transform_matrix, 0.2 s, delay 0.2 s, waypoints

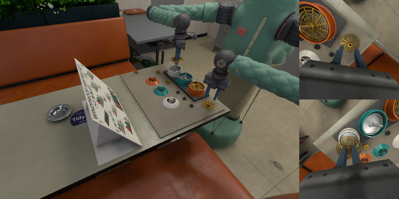R 579 -182 899, 0 0 -100, 50 87 0, 16. L 627 149 829, 0 0 -100, -25 97 0, 34. Base. Camera 1241 450 1351, -43 -60 -68, -82 57 1
right matrix: -0.866 0.500 -0.002 0.579 0.500 0.866 -0.001 -0.182 0.001 -0.002 -1.000 0.899; gripper: 0.016
left matrix: -0.969 -0.247 -0.005 0.627 -0.247 0.969 0.001 0.149 0.004 0.002 -1.000 0.829; gripper: 0.034
base: 0.000 0.000 0.000

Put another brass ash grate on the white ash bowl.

right matrix: -0.870 0.493 -0.002 0.579 0.493 0.870 -0.004 -0.182 0.000 -0.004 -1.000 0.899; gripper: 0.000
left matrix: -0.969 -0.245 -0.002 0.629 -0.245 0.969 0.001 0.155 0.002 0.001 -1.000 0.824
